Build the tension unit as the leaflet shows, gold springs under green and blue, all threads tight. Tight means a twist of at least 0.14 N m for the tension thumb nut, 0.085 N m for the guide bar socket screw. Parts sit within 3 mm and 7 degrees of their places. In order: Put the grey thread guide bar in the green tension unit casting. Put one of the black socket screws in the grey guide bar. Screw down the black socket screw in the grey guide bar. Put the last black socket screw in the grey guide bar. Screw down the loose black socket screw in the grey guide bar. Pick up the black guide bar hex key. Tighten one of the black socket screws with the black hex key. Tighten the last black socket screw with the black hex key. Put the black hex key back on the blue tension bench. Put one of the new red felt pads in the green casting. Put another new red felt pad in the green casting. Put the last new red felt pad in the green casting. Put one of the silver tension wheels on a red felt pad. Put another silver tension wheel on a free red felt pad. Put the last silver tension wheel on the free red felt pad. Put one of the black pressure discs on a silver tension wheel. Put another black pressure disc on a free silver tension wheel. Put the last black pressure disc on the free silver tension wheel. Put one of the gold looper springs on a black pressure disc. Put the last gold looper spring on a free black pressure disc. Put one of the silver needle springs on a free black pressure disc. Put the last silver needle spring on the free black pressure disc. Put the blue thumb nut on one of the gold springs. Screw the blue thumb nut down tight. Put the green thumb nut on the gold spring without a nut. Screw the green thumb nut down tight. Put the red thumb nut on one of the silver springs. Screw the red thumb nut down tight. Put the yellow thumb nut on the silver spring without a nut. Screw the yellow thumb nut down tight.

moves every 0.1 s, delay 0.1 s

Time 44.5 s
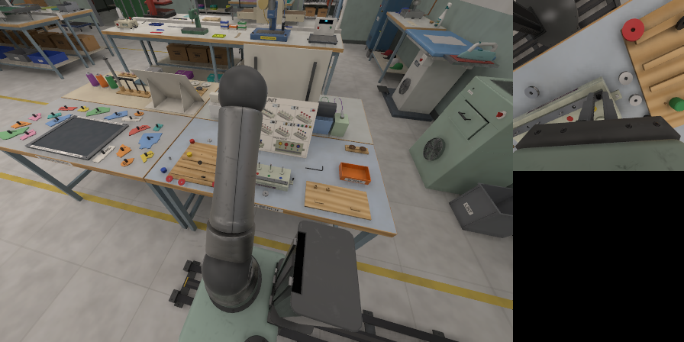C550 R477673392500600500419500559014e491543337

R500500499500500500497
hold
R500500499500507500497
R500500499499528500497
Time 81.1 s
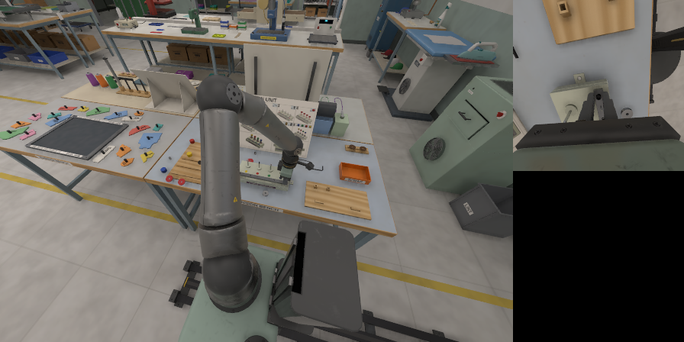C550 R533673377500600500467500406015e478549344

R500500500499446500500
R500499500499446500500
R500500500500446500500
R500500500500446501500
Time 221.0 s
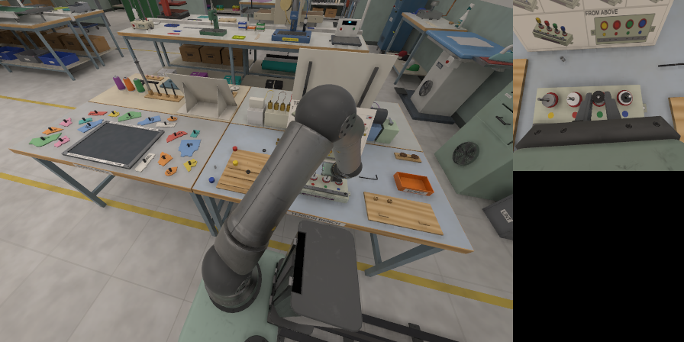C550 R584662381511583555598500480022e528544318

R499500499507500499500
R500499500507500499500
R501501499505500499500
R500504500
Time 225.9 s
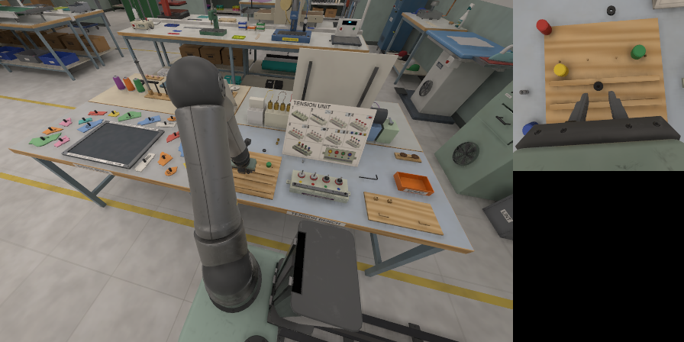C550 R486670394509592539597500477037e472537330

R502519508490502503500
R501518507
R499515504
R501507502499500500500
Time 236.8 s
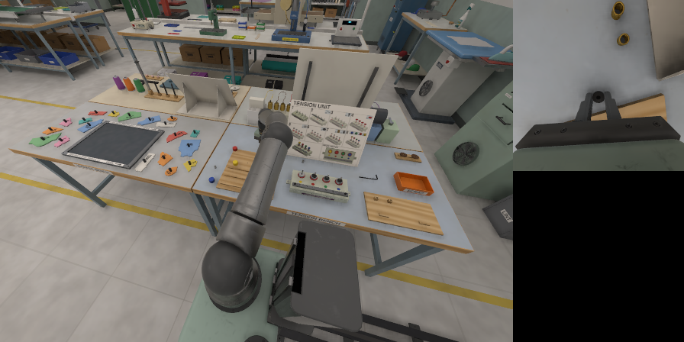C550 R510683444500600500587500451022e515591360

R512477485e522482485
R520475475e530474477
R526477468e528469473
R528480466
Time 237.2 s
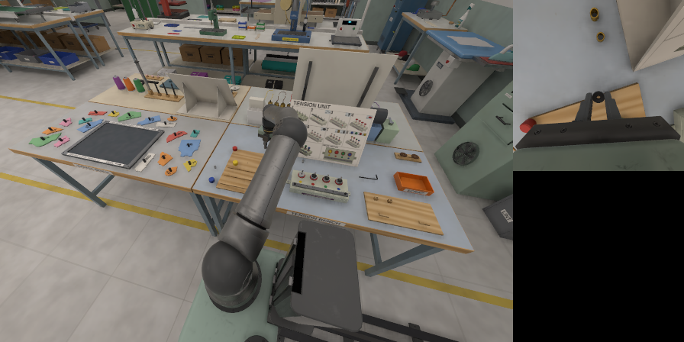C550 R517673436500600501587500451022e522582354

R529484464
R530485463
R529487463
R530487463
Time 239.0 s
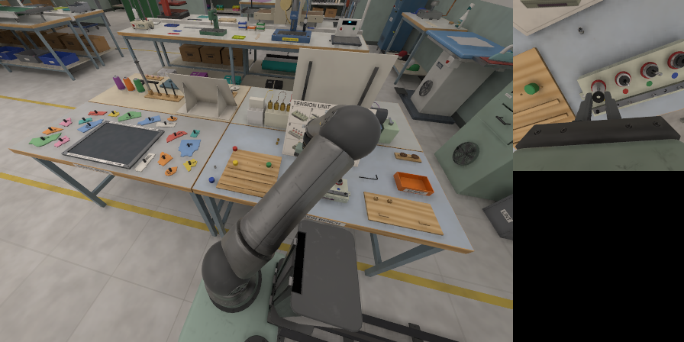C550 R555661388500600500587500451022e540551315

R500502500
R500503500
R500505500
R500505500
R500506500
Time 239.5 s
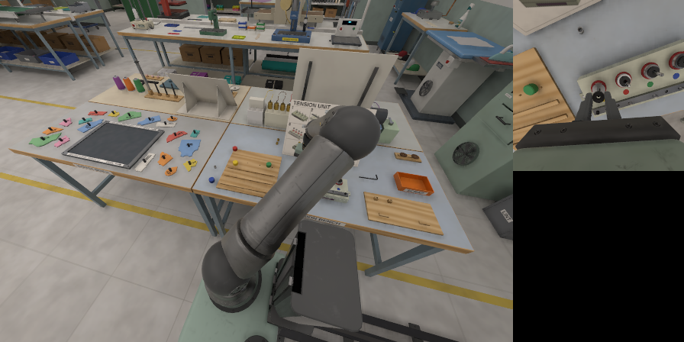C550 R555662388500600500587500451022e540552315

R500506499
R500506500
R500505500
R500505500
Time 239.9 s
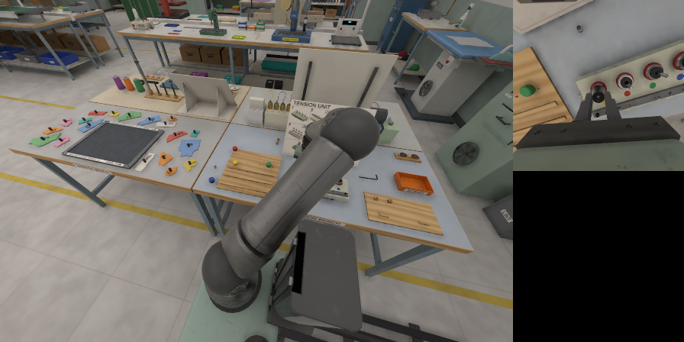C550 R555665388500600500587500451022e541553316

R500506500
R500506500
R500505500
R500505500
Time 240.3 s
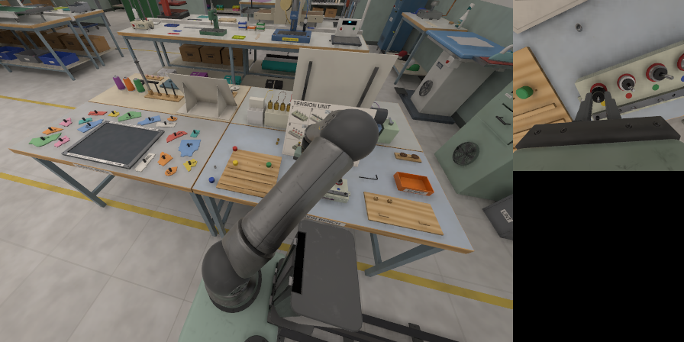C550 R555667388500600500587500451022e541554317

R500506500
R500505500500500500514e505505500
R500503500500500500508
hold
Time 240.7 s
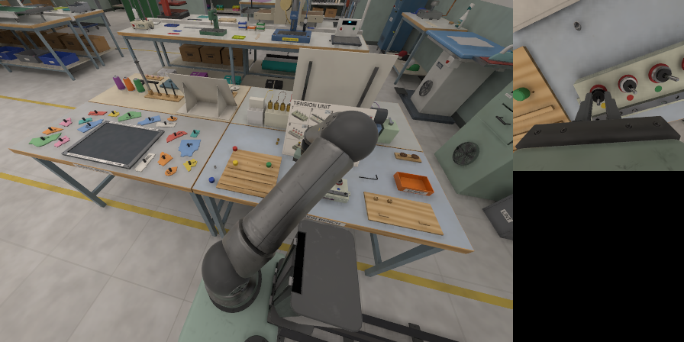C550 R555670388500600500587500451030e543556317

hold
hold
hold
R500486500e492490498
R499473502500502499500e488484495
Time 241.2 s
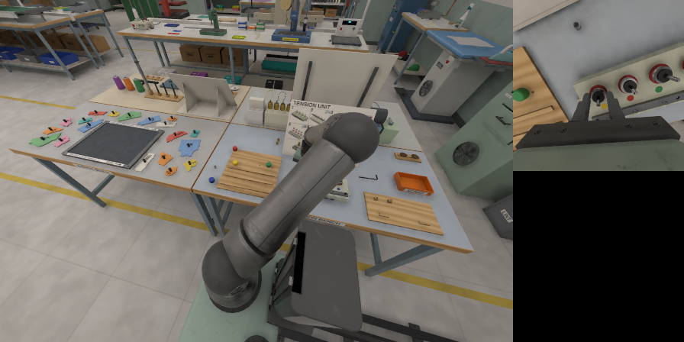C550 R555670388500600500587500451030e543556317

R491467510501504497500e490487494
R484471519502506496503e492492499
R475482529502508496500e486496513
R468494537503510495496e480501527
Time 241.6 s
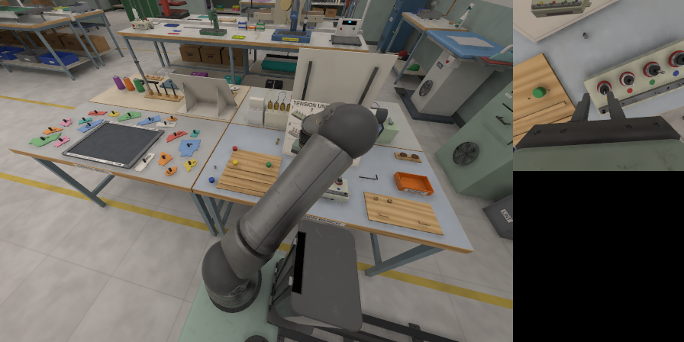C550 R551657392504600502584498446033e538550316

R465504542503511494500e476506533
R468508543504512494500e474510536
R472510545505513494500
R477510547506514493500
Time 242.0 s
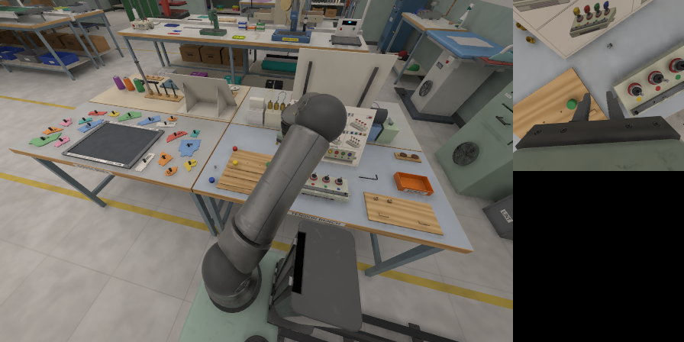C550 R539657407511599504575494434029e529553330

R482511549507514493500
R487511552507513494500
R492510553507512494500
R495511553506511494500
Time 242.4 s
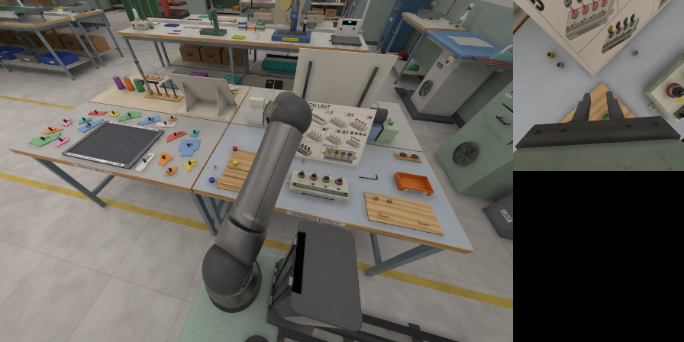C550 R529662432523597510557495418029e518563346

R497514550506510495500
R499517544505508496500
R502517530504506497500
R503516516504504498500
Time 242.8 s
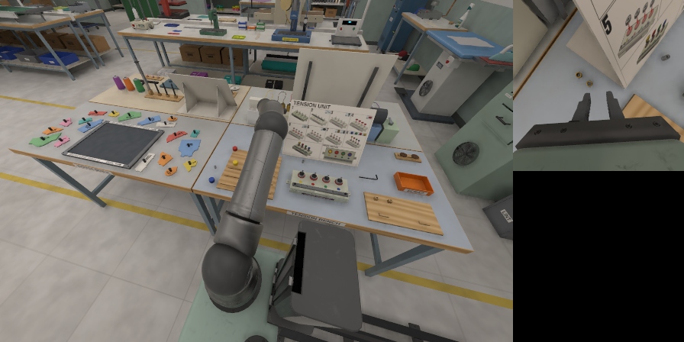C550 R527668453532594513543497410029e508583360

R504509506503502498500
R502503502501501499500
hold
hold
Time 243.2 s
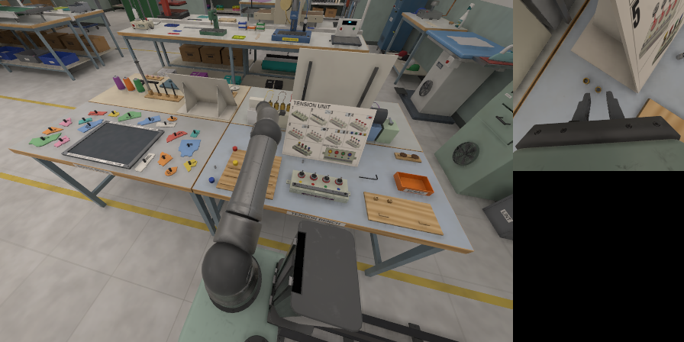C550 R528672457535593514539500408029e506590363

R504511502
R508521503
R509524504
R507518503
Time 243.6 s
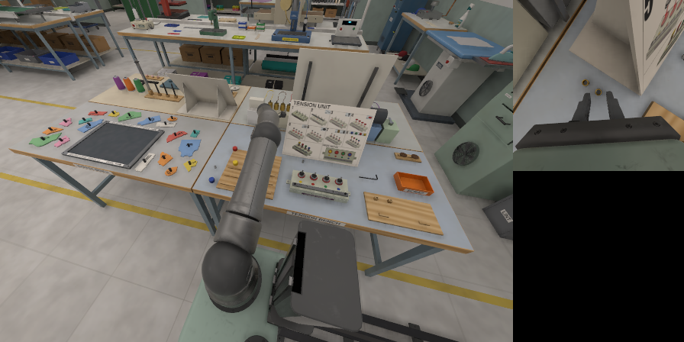C550 R530677458535593514539500408029e506594364

R504511502
hold
hold
R500500500500500500493
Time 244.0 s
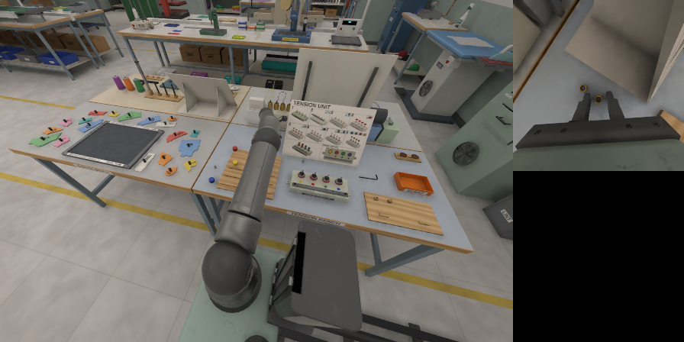C550 R532682459535593514539500408029e506599365

R500500500
R500500500500500500495
hold
R500500500500500500493
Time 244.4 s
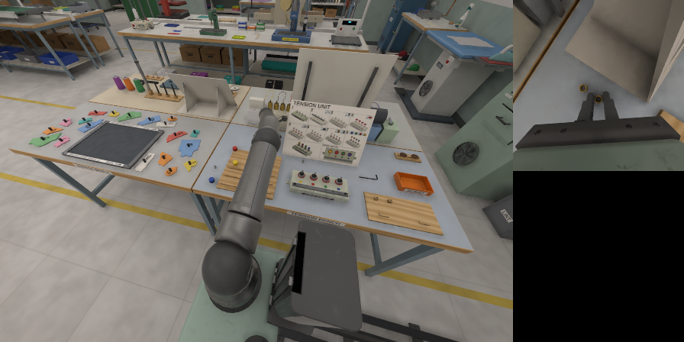C550 R532682459535593514539500408017e506599365

hold
hold
hold
R500489499500501500494
R499478496500503501500
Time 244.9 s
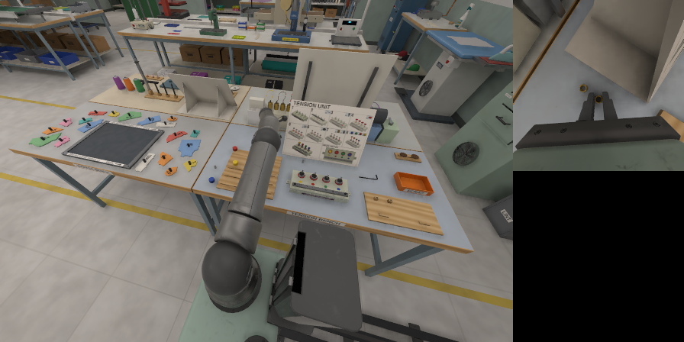C550 R532682459535593514539500408014e506599365

R496471484500506502500
R493470470500509502500
R495471460500511502500e504443478
R500475455499512502500
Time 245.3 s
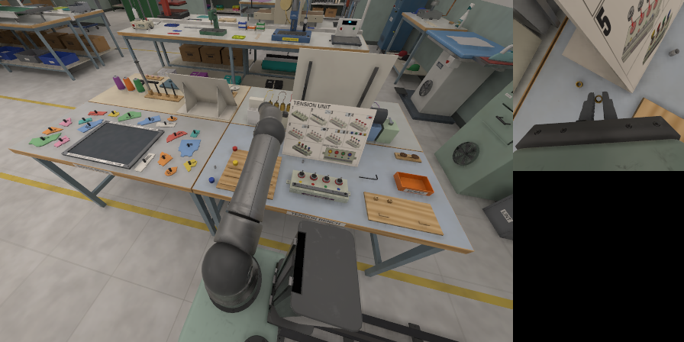C550 R530671452534593512531501405014e509584360

R512481454499513502500
R524486454499514502500
R532490457499516503500
R537492460499517502500
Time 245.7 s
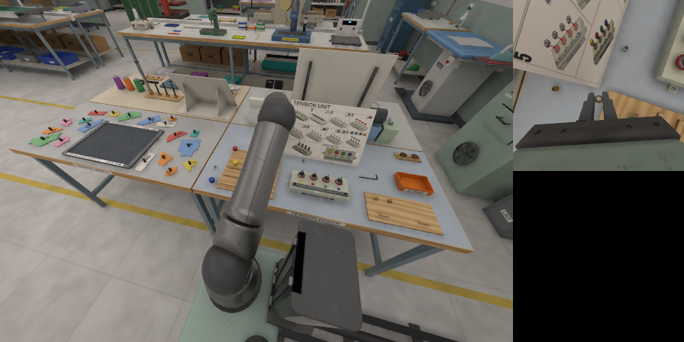C550 R535662432533594506513502401014e512564349

R541495462499517501500
R541496464499518501500
R541496465498518501500
R542496465499518500500
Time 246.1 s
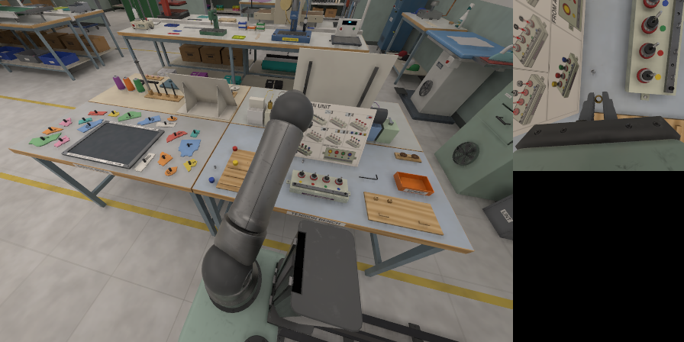C550 R552659415531595496486501401014e519558341

R542497465499518499500
R542497466499517499500
R542496466499516499500
R542496466499515499500
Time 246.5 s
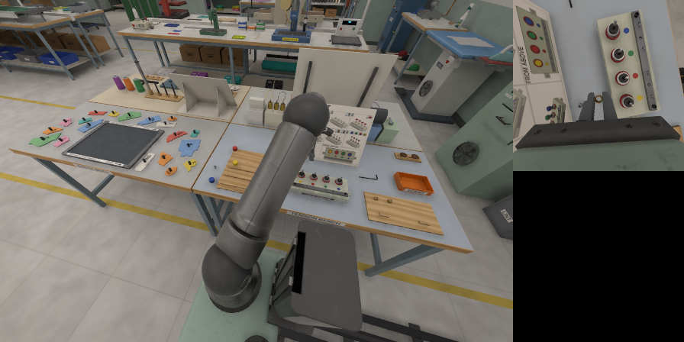C550 R570658400530595487460499408014e526556335

R543497466499514498500
R542499466499513498500
R538501468499512498500
R533503473499511498500e510505496
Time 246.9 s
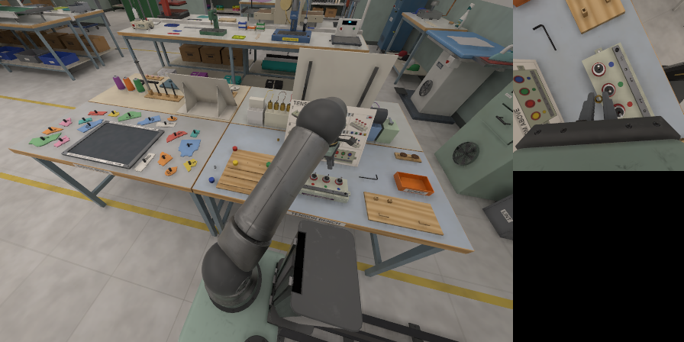C550 R588656385528594479441499419014e533556329

R523507482499508498500
R512510491499506498500
R505507496
R501502499500501500500
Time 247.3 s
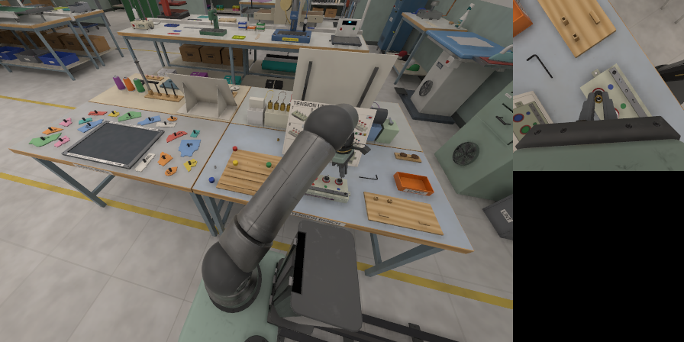C550 R599659376527593474431500428014e536559329

hold
hold
hold
R500501500
R500502501
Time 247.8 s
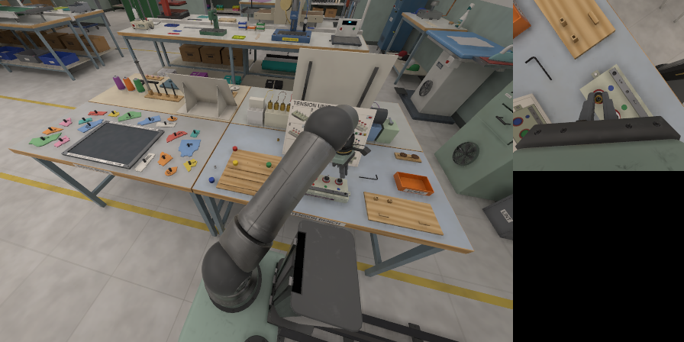C550 R599660376527593474430500428014e537559329

R500504501
R500505500
R500506500
R500506500
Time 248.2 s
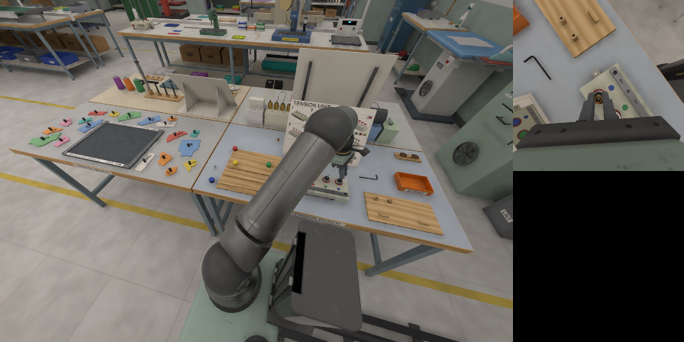C550 R599661376527593474430500428014e537560329

R500505500
R500505500
R500506500
R500506500
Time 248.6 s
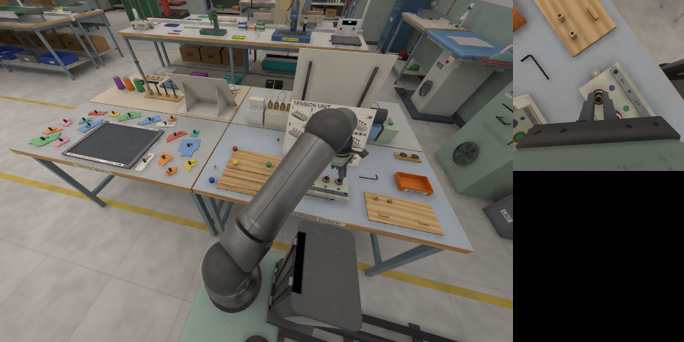C550 R599663376527593474430500428014e538561330

R500506500
R500506500
R500505500500500500515
R500503500500500500508
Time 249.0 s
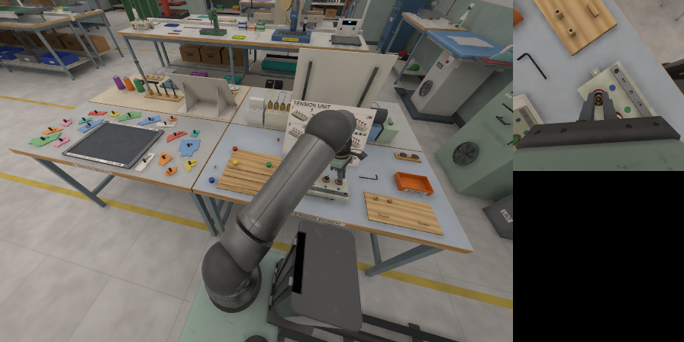C550 R599667376527593474430500428014e538563330

hold
hold
hold
hold
R497491502502504498500e499494496
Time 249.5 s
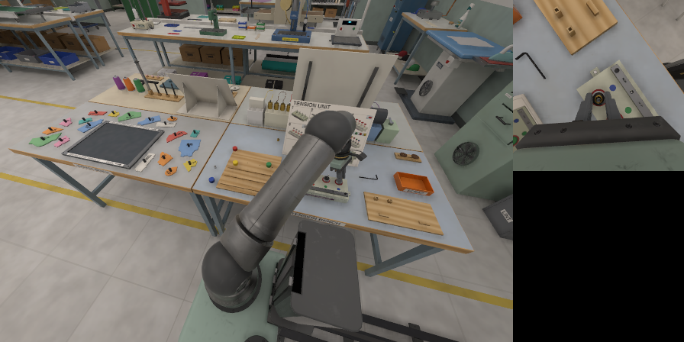C550 R599667376527593474430500428022e538563331

R493482506505508496500e497488492
R486478513507511495500
R479480520509513495500
R472485525509514495500
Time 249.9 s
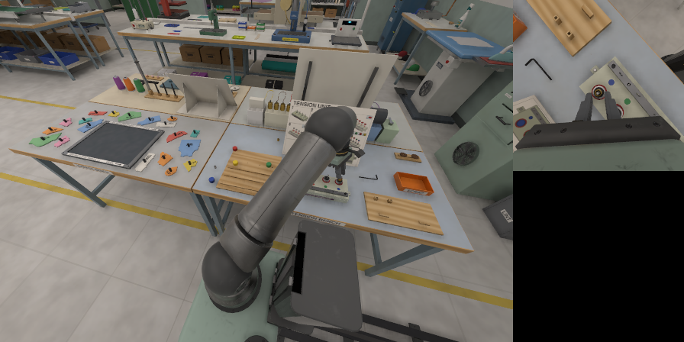C550 R596661379529593477423508437022e536559329

R470489525509515494507
R469494526509515494500
R469495527510515495500
R469497527510514496500
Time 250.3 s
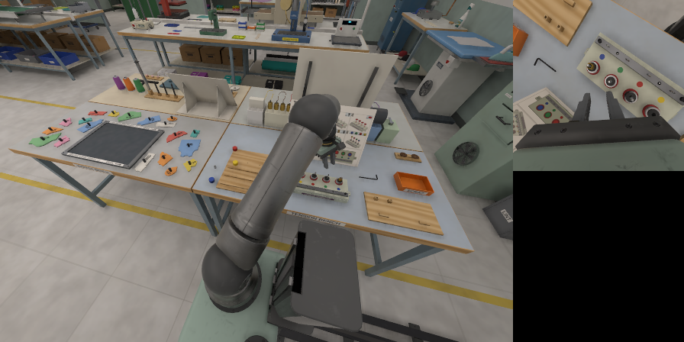C550 R583656390533593483413523457029e527554332

R469498527510514496500e485498508
R468499527510514495500e486499508
R469500527510515496500e482500511
R468500527511515496500e479501512
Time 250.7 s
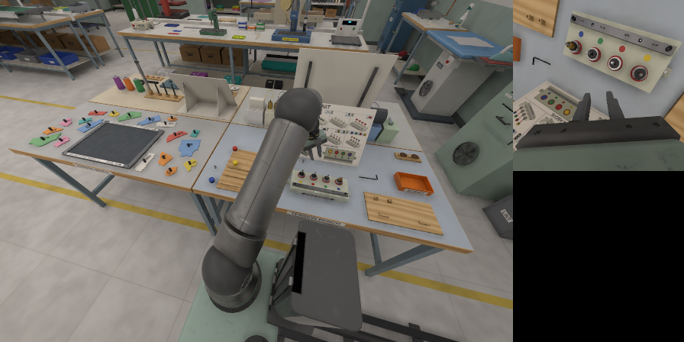C550 R570655402536593490408534482029e519553337

R469499527511514496500e478501512
R469499527511514497500
R468499528511514497500
R469500527511514497500
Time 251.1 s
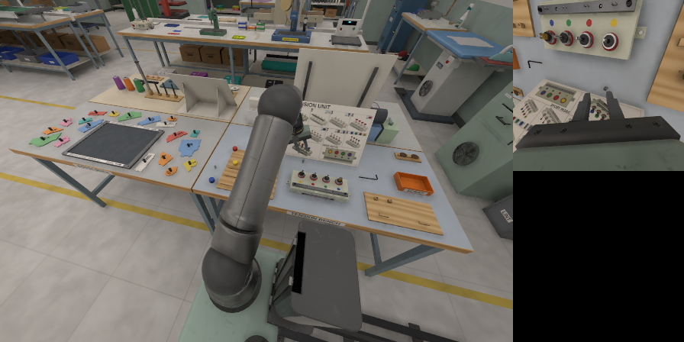C550 R556655414540592496409540509029e510554342

R469500527511514498500
R470500528511514498500
R470500529512514498500e485510512
R471502530512514498500e487513512
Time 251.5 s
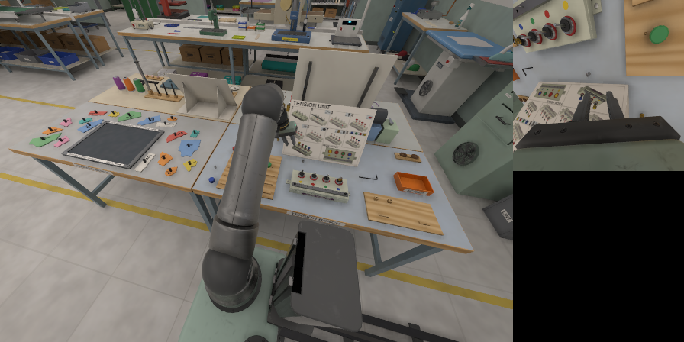C550 R542655426543590503415540535029e500557348

R474503531512514498500
R474504533512513499500
R478505534512513499500
R485509536512513499500
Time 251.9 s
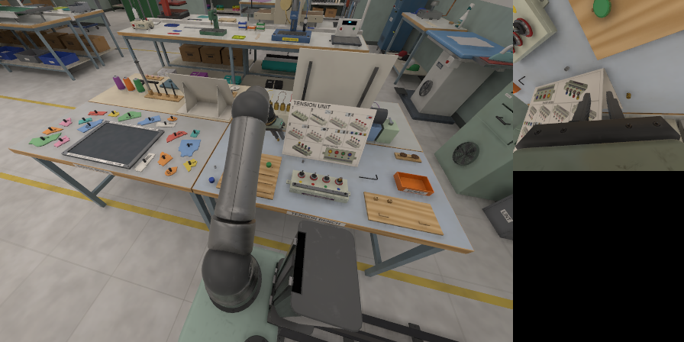C550 R532655438547588508425535556029e494564354

R490513538513513500500e495536519
R498518536513513500500e499541518
R503522533513513500500
R504525525513513500500
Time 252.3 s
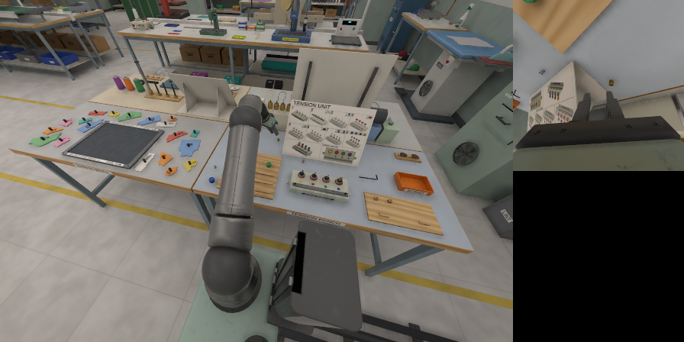C550 R526661456550585515440521578029e490580363

R506525517513512500500
R507520510512511500500
R505514506510509501500
R503507502506505501500
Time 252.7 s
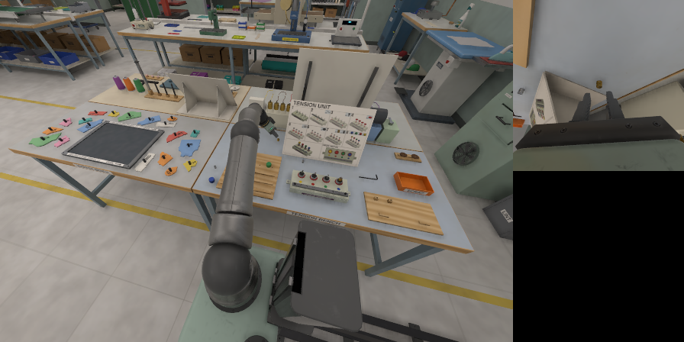C550 R528671464553582521457505590029e489594367

hold
hold
hold
R507509503
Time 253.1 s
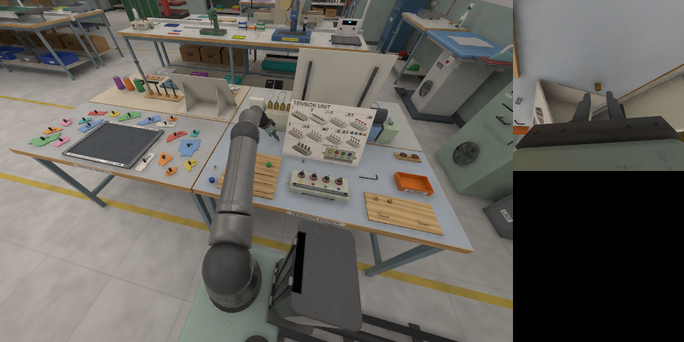C550 R529673465554581523461500592029e489594367

R514518506500500499500
R515521506
R510516505
R506509503e507515501
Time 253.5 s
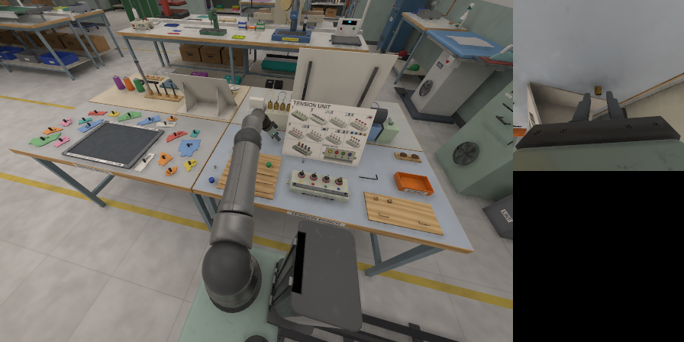C550 R534679467554581523461501592029e491603368

Re505504499
hold
R499501500500500500493
hold
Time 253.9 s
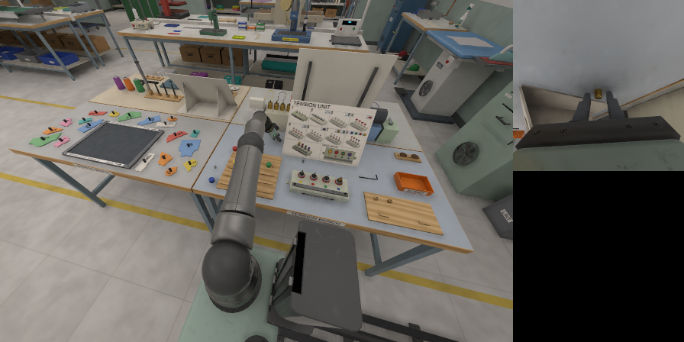C550 R535681468554581523461500592029e493607368

R500500500500500500495
hold
R500500500500500500493
hold
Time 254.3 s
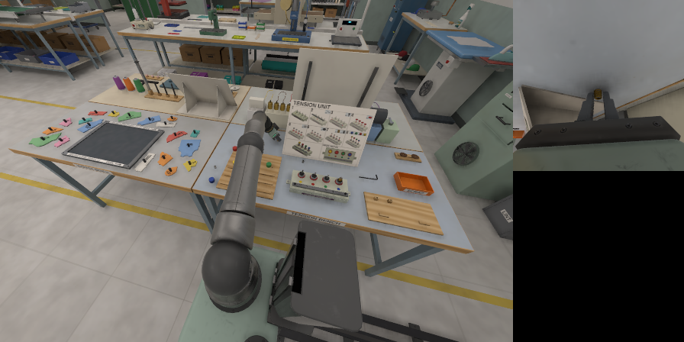C550 R535682468554581523461500592017e493607368

hold
hold
R499489500500501501494
R497478497500503501500
R489471488500506502500
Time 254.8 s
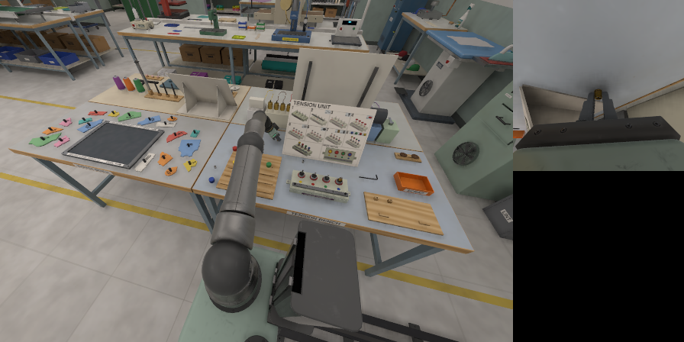C550 R535680468554581523461500592014e493606368

R480471477500509503500
R478472469500511504500
R482476464499513504500
R497481458498514503500
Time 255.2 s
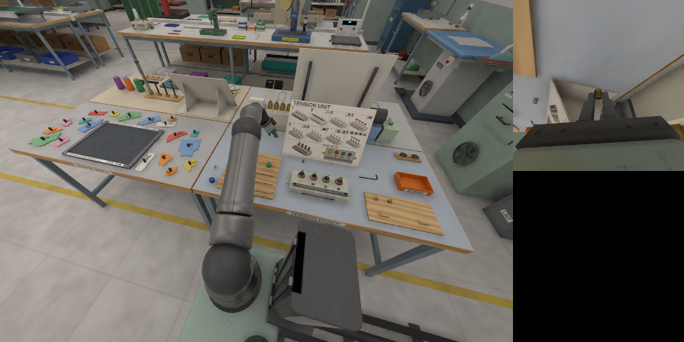C550 R528668459553583517473498596014e490586365

R512485453499514503500
R525489452499515503500
R531492454498517503500
R536495457498518502500
